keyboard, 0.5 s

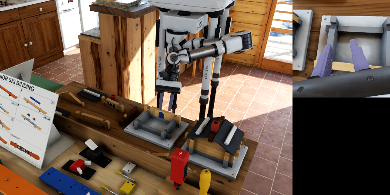R 84 646 981, -17 76 -62, -96 1 27, 32. Base. Camera 750, 0 52 86, 100 0 0

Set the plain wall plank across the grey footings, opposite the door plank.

> a80 f7 w5 q20
